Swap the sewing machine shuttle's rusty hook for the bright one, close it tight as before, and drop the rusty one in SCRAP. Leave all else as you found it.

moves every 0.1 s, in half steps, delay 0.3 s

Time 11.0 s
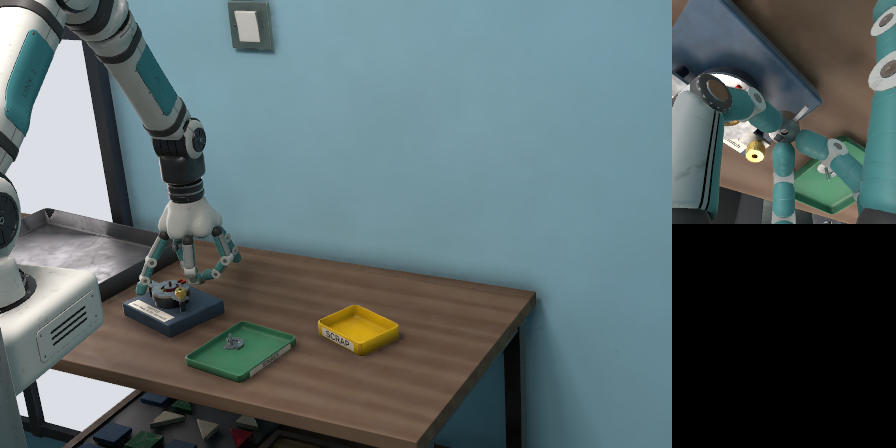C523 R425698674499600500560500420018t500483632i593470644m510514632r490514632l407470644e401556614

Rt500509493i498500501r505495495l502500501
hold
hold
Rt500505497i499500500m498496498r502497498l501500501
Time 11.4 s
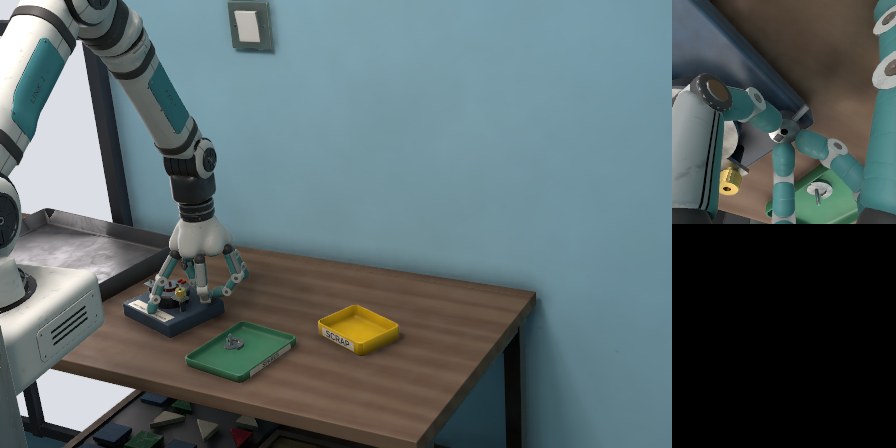C523 R427706673500600500562500421018t500483632i593470644m510514632r490514632l406470643e404561617

Rt500500501i502500499m499500500r500499500l499500500
Rt500499500m500501500r499500500
Rm501501500r499501500l499500499
Rt500498500l499500499
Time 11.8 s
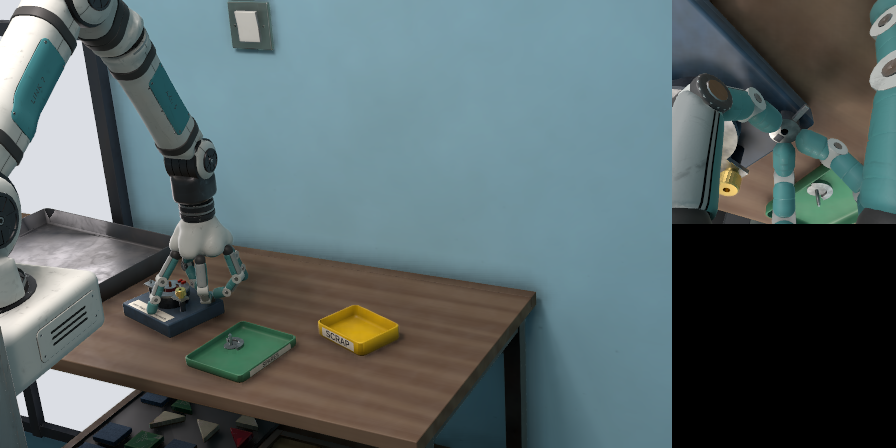C523 R427706673499600500562501421018t500483632i591470645m510514632r490514632l407470644e404561617

Rt500498500m502502500r499502500
Rt500494500i501499499m503504500r497504500
Ri510496493l495498497
Ri513496492l493497496
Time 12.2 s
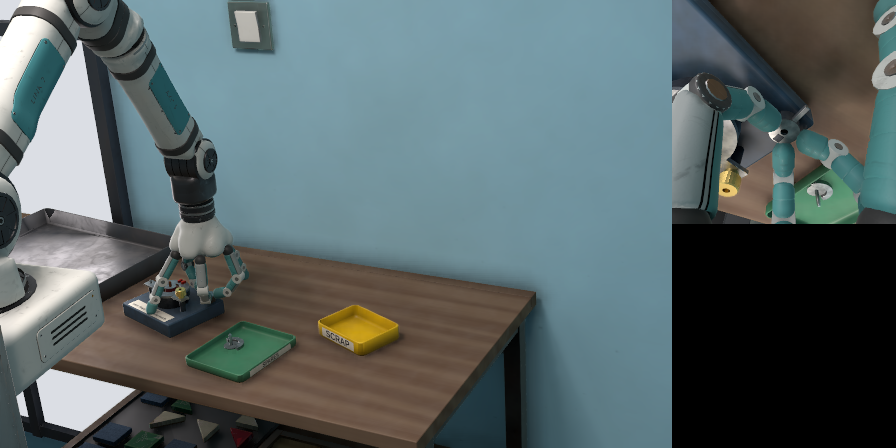C523 R427706673499600500562501421020t500482633i593470644m510515632r489514632l405470643e404561617

Ri513496491l486495489
Ri511496491r500501500l487495489
Ri505498495m501500500l492497493
Ri506498494l495498496
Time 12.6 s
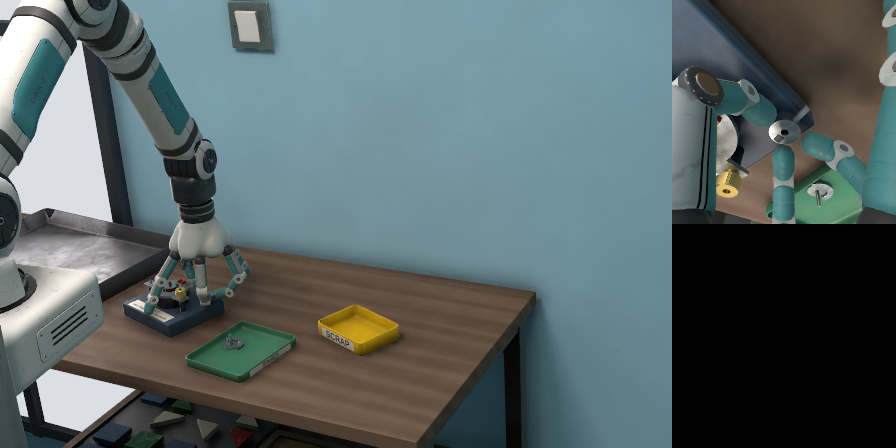C523 R427706673499600500562500421030t500477633i601467639m513519632r487518632l400468640e404561617

hold
hold
R500490497t500501500
R499480498t500504497i504499496m498497498r502497498l501501501
R489466499t500501500i505498495m499499500r500499500l500500499
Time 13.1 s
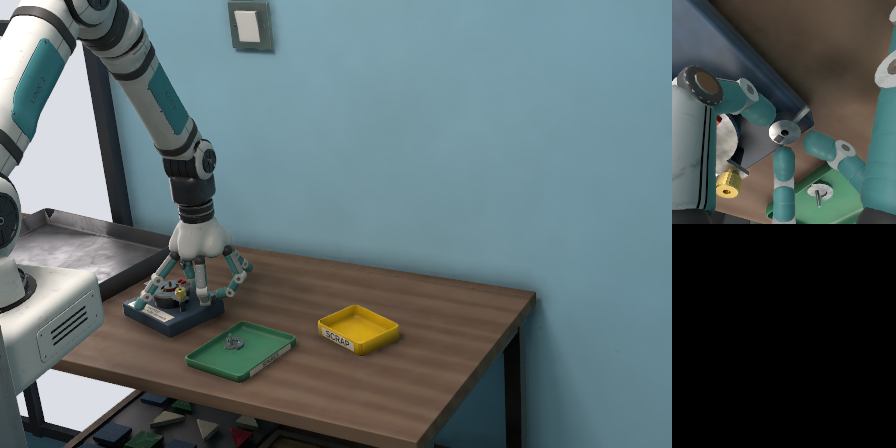C523 R427706673500600500562500421031t500476633i607465634m514519632r487519632l388463630e404561617

R474456500t500503499i504498496m498498499r502498499l501500501
R451454504t500507496i502499498m496494496r504495496l504501504
R434462505t500501500i504499496m499499500r500499500l499500500
R437476505t500498502i503499498m501501502r499501502l499500499
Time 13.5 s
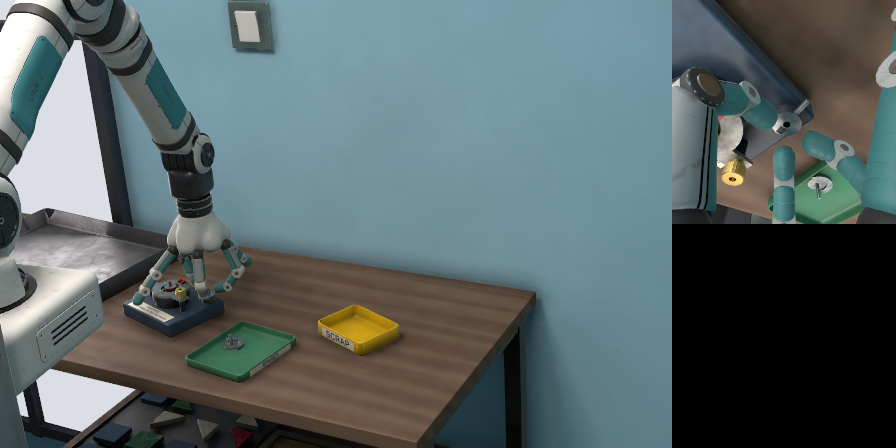C523 R426702673500600500562500421027t500479631i608465634m513517632r487517631l389464630e402559615

R456488503i503499498m502503503
R479496499i504499496
Ri503499497l497499497
R502498499i503499497
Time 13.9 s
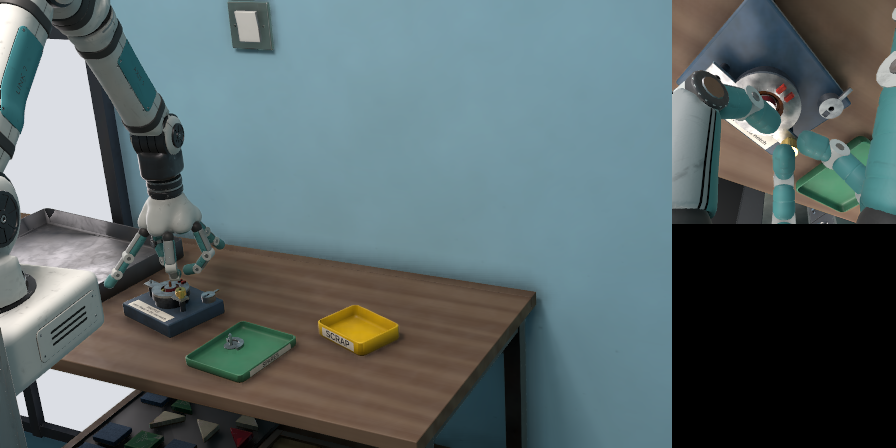C523 R414694675500600500562500421023t500481631i608465633m511515631r489516631l389464631e395553612

hold
hold
Ri503499497
R500500497
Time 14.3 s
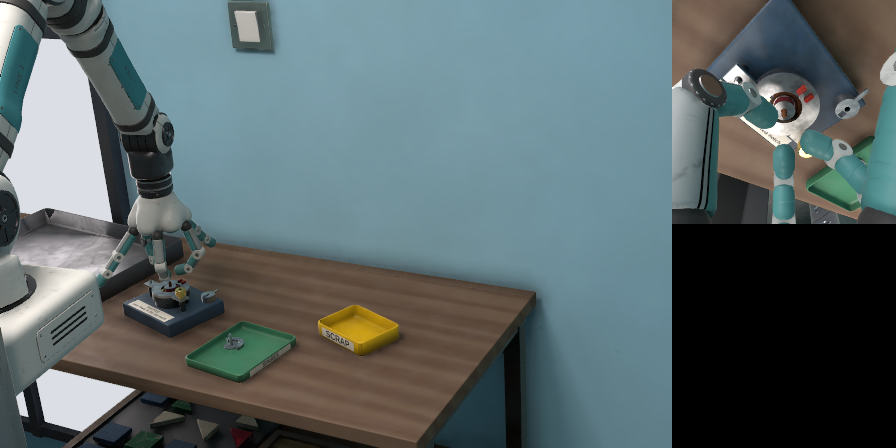C523 R411694675500600500562500421026t500479632i610464632m513517633r488517632l389464631e394552612

R502514496
R502528496
R502532499
R500526497
R500512497
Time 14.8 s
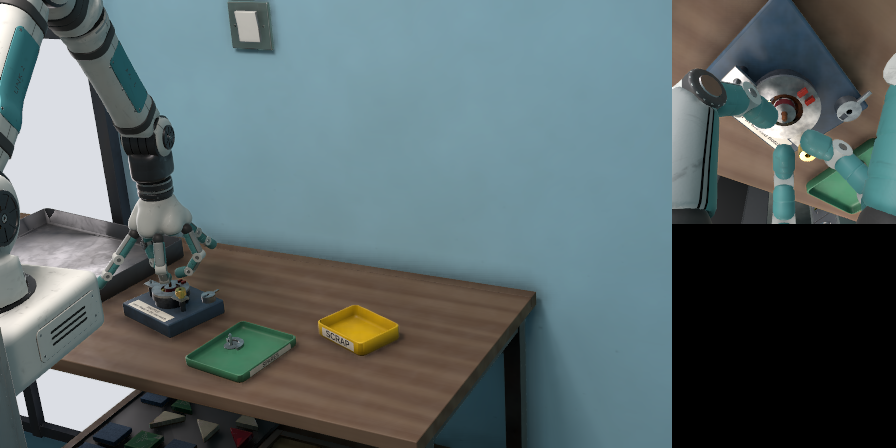C523 R411696675500600500562500421026t500479632i611464630m513517633r488517632l388464630e394553613

R502502496
hold
hold
Rt500502500i501500499m499499500r501499500l499500499
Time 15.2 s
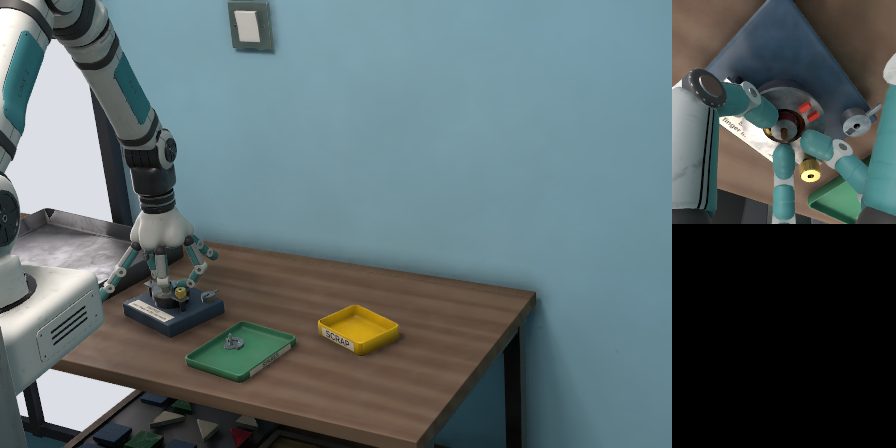C523 R411701675500600500562500421026t500479632i611464630m513517633r488517632l388464630e395556616

Rt500505500m497496500r503496500
hold
Rt500505500m497496500r503496500
Rt500505500m497496500r503496500
Rt500501499m499499499r501499499
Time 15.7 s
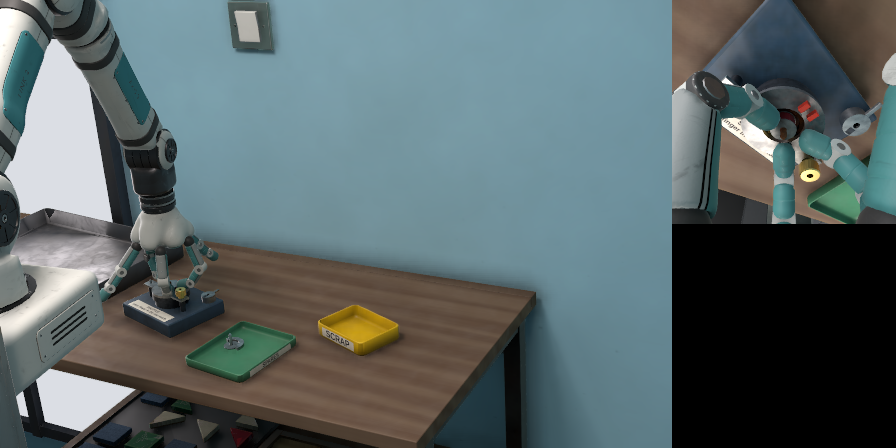C523 R411701675500600500562500421021t500482633i611464631m511515633r489515633l389464631e395556616

Rt500502498i501500499m499498498r501498498l499500499
R500500497t500502497i499500501l501500501
Rt500504497i498501502m498497498r502497498l503501502
Rt500505497i497501503m497496498l503501503
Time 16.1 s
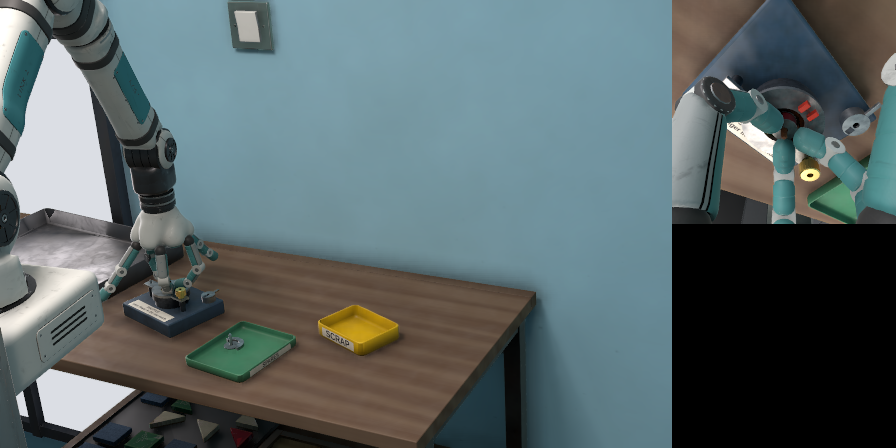C523 R411701675500600500562500421015t500485633i610464632m509513633r491512633l390464632e395556616

Ri496501503m497496497l504501503
Rt500506497i495501504r503496498l506502505
Rt500506496i496501503m496495496r503496497l506502505
R502498499t500507495i495502504r503495496l506502504
R502488499l502501502
R500476497
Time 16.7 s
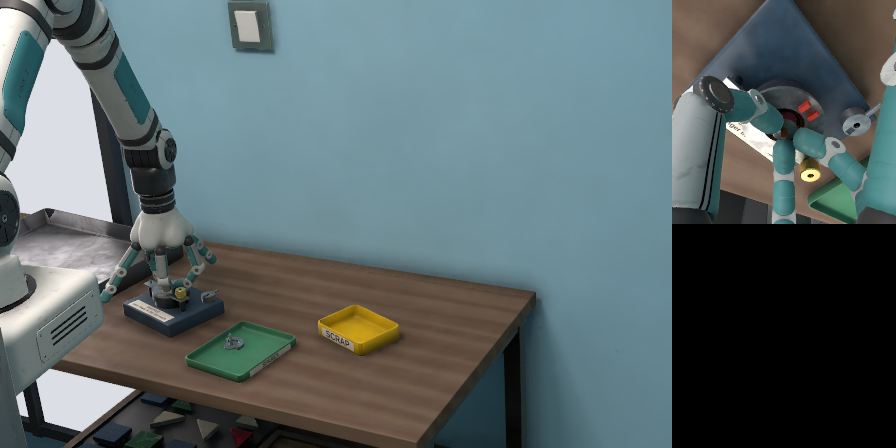C523 R411701675500600500562500421014t500485633i605466636m509512633r491512632l395466636e395556616

R500468497l503501502
R501466494l503501502
R502468475500496500500
R503474453500494500500
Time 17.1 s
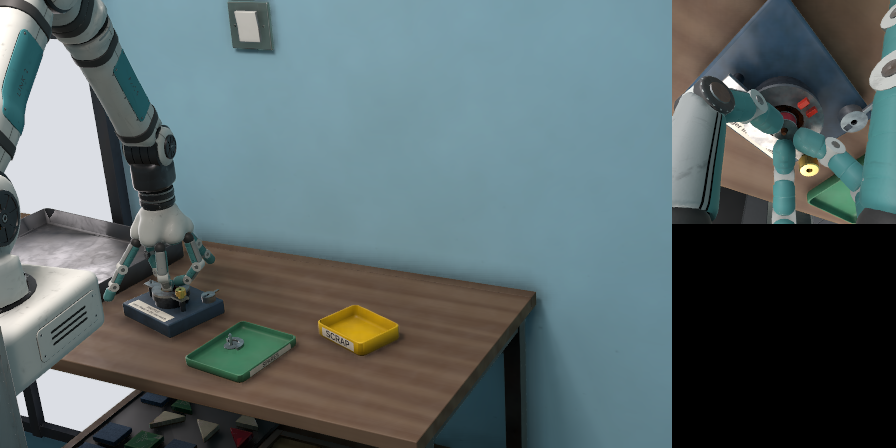C523 R411699675500600500562500421014t500485633i601467639m509512633r491512632l399468639e394555615

R505502428500492500500
R505530418500492500500
R503548438500494500500
R503550469500496500500
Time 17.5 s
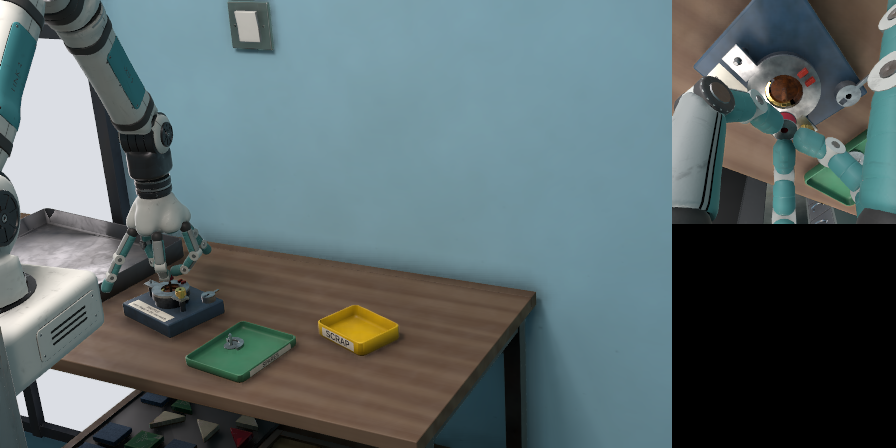C523 R411692670500600500563500423014t500485633i600468640m509512633r491512632l402468641e394549609

R501542489
R499528496
R500512497
hold
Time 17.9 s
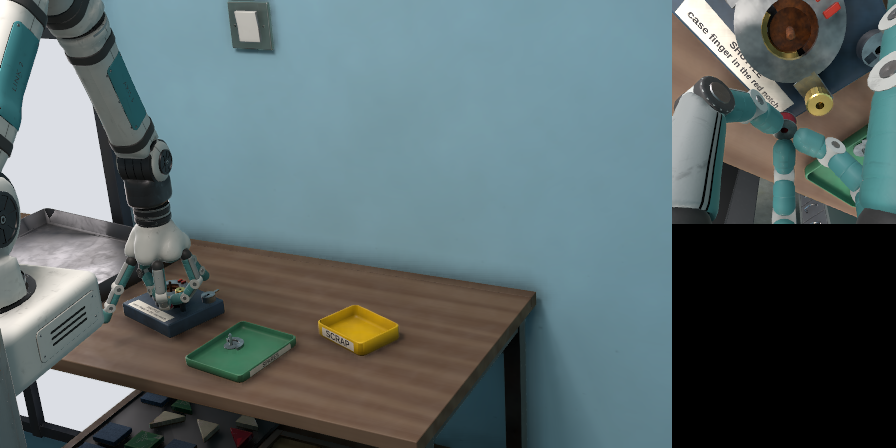C523 R412701658500600500567500426014t500485633i600468640m509512633r491512632l402468641e396550609

R502498499500500500500
Rl502500501
Rt500505496m497496496r502496497l501500501
Rt500502499m499498499r501499499
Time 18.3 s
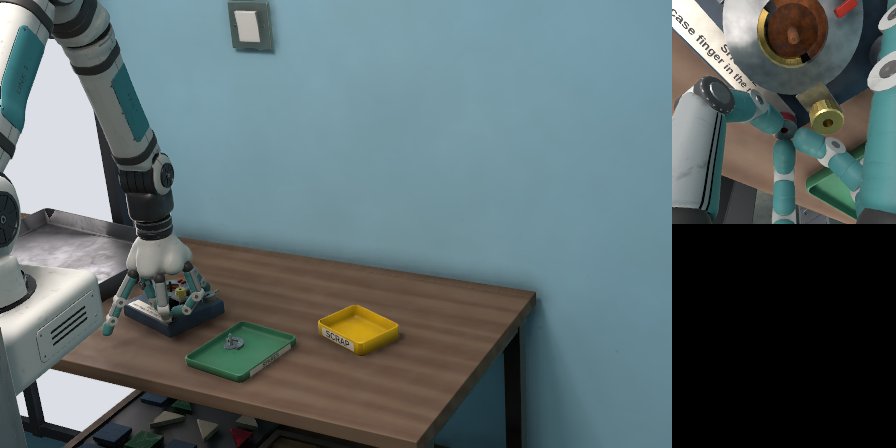C523 R412705657500600500567500426014t500485633i600468640m509512633r491512632l402468641e397553612

Rt500499500m500501500r500501500l499500499
hold
Rt500498500m501501500r499501500
Rt500497500i504499497m502503500r498503500l494498496
Rt500496500i508497493m503503500r497504500l490497493
Rl489496492
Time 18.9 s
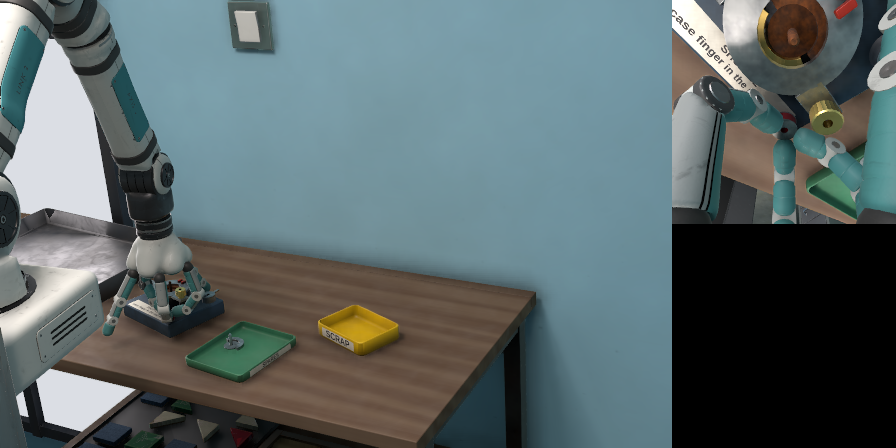C523 R412705658500600500567500426015t500484633i600468640m509513633r492512632l403469642e397553612

Ri506498495r498502500l492497493
Rl494498495
hold
Ri510497491
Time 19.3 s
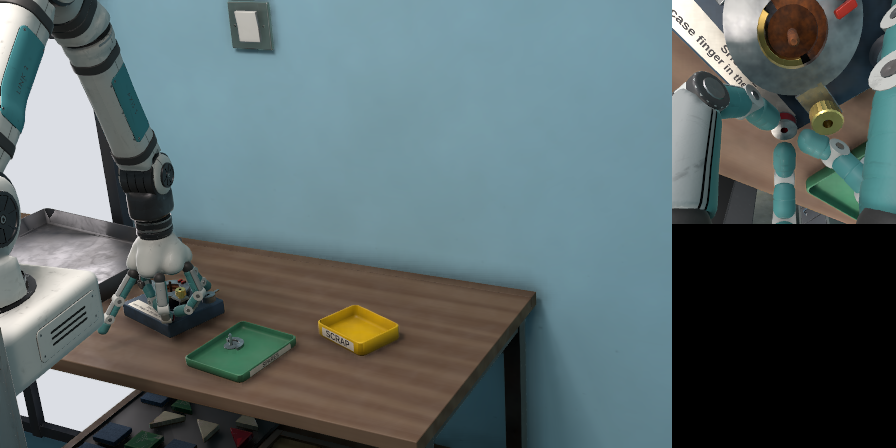C523 R412705658500600500567500426023t500481633i603467638m512516633r489516632l394466636e397553612

Ri509497492l496499496
hold
R500494497i504499496l497499497
R500480497
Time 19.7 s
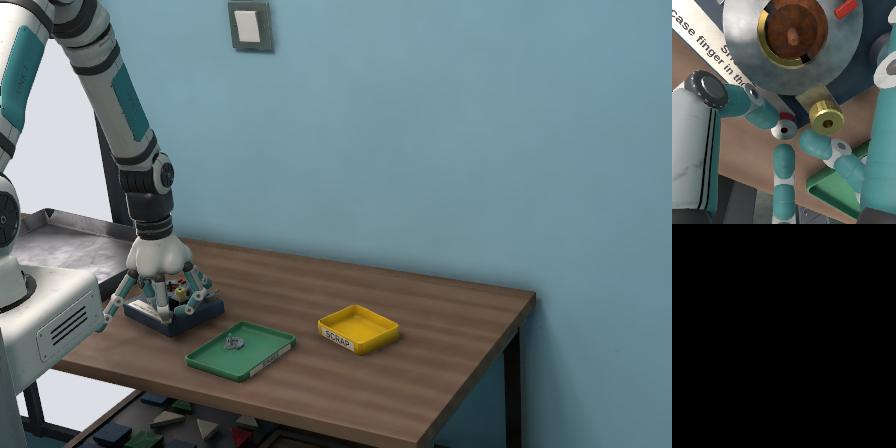C523 R412705658500600500567500426024t500480633i608465634m512516633r488517632l390464632e397553612

R500462497
R500448497i502499498
R500442497
R502448499
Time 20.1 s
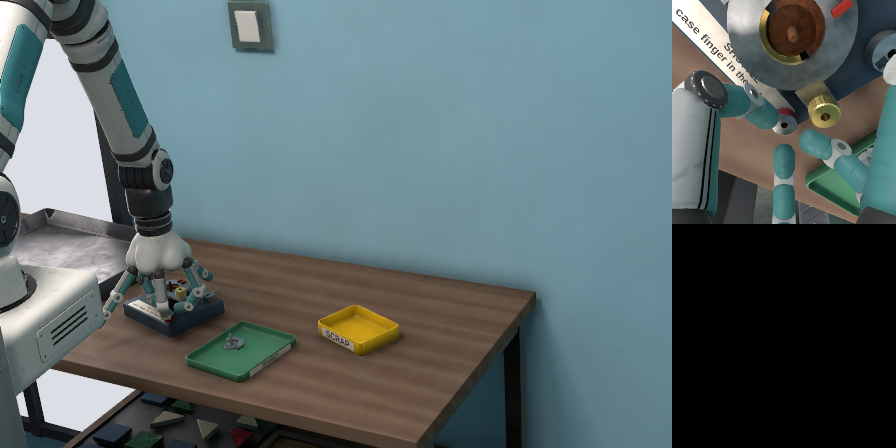C523 R412703658500600500567500426024t500480633i611464631m512516633r488517632l389464631e396552611

R502462499i501499499
R502480499
hold
hold
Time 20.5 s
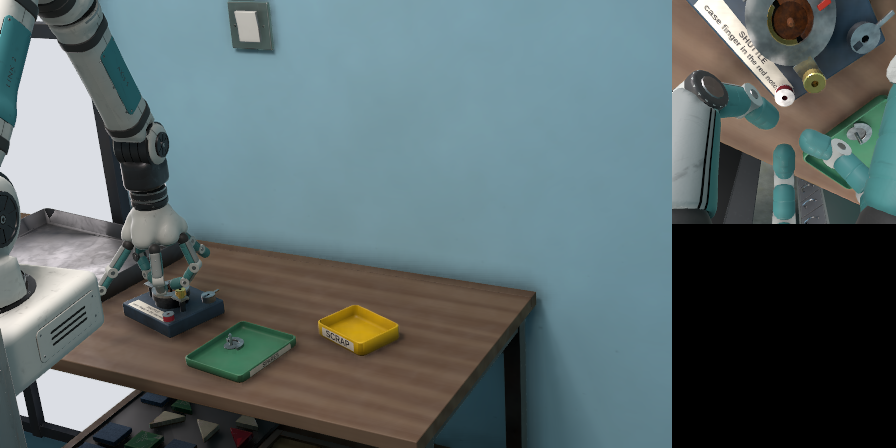C523 R412692658500600500567500426024t500480633i613463629m512516633r488517632l389464631e394545604

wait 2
Rt500491507m505507507r495506507
Rt500473515m517524516r483524516
Rt500450516m532544516r468544516
Rt500447508m533545508r467545508
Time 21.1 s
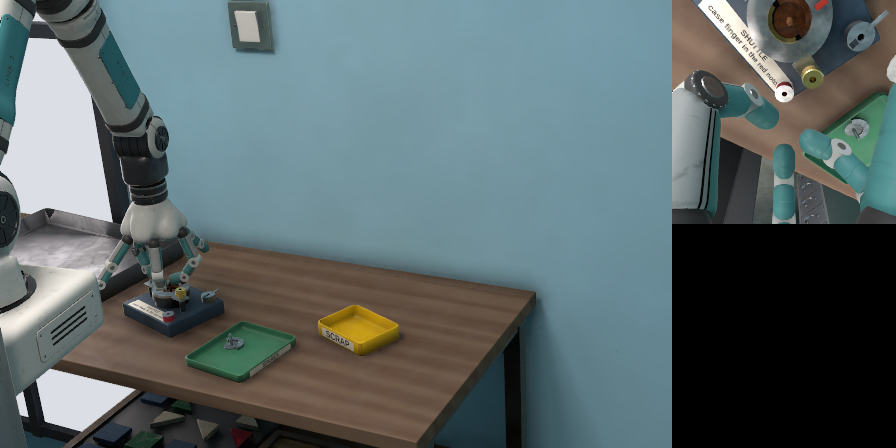C523 R412690658500600500567500426025t500480633i612463629m512516633r488517632l389464631e393544602

Rt500456499m523532499r477532500
Rm513519495r486519496
Rm506509497
hold
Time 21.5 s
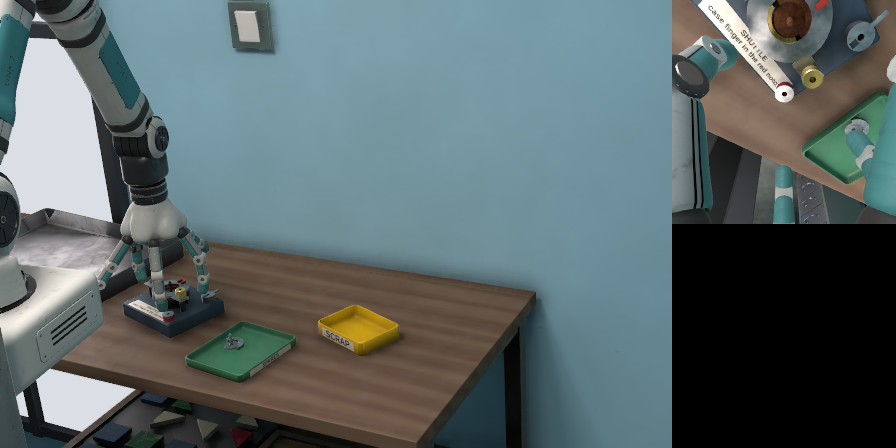C523 R412690658500600500567500426132t500426650i612463629m544560651r456560650l389464631e393544602

hold
R502494499500502500500t500505500m499499500r501499500l499499499
R504492502500506500500t500511500m497495500r503496500
R505494503500508500500t500512500m495493500r505493500
